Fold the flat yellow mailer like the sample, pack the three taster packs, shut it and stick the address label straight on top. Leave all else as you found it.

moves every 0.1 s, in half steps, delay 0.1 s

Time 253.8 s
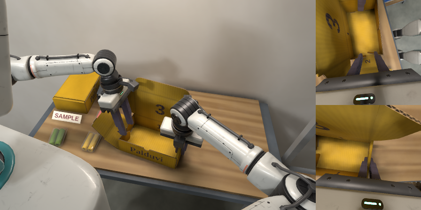C545 R528672364507598520594500466010e569602291 L480661380519598489465496406045e393601379

R503504503500500500500
hold
hold
hold
R502468501
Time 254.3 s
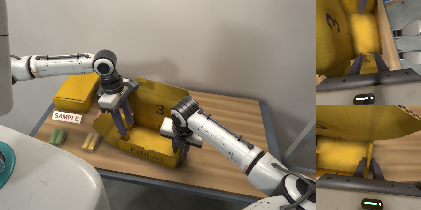C545 R528672364507598519594500466025e569602291 L480661380519598489465496406045e393600379

R502436501
R502426501
R504434501499500497500
R513462499492504482500
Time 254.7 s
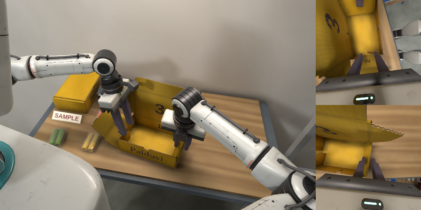C545 R529661364507598520594500466025e570598291 L480661380519598489465496406045e393600379

R523492496488506470500
R518514498491504478500e484492530
R506526500496502492500e494502511
R502528501e497510503
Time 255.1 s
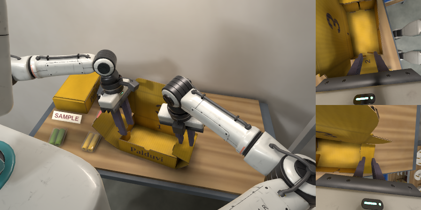C545 R532657363523596514592484463025e567595298 L480662380519598489465496406044e393601379

R500528500e501508498
R502534501e497512501
R502542501
hold
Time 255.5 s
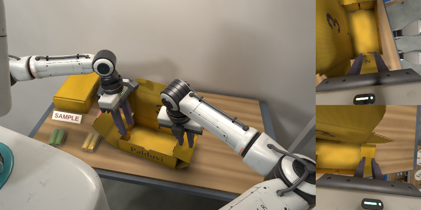C545 R532659363523596515591484463023e567595298 L480661380519598489466497406044e393601379

R503542499
hold
hold
R517514494504496523528
R530490488513490545540
